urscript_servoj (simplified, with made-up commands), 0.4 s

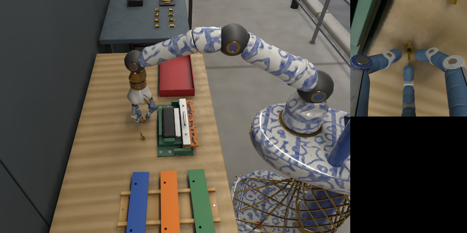R joints -15 55 0 59 3 67 -11, 645 163 19, -1 4 -100, 91 42 1, 25, tips 0 -21 147, 18 11 146, -17 10 147. Torso joints 522. Base. Camera 237 869 822, 25 -66 -71, -94 -35 -1
servoj([-0.2571, 0.9574, -0.0023, 1.0238, 0.0440, 1.1609, -0.1943])
rq_move(211)
set_thumb([0.000, -0.021, 0.147])
set_index([0.018, 0.011, 0.146])
set_middle([-0.017, 0.010, 0.147])
set_torso([0.522])
set_base([0.000, 0.000, 0.0000])

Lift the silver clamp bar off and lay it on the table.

servoj([-0.2575, 0.8772, -0.0012, 1.0113, 0.0415, 1.2531, -0.1887])
rq_move(176)
set_thumb([0.000, -0.030, 0.147])
set_index([0.027, 0.015, 0.146])
set_middle([-0.026, 0.015, 0.147])
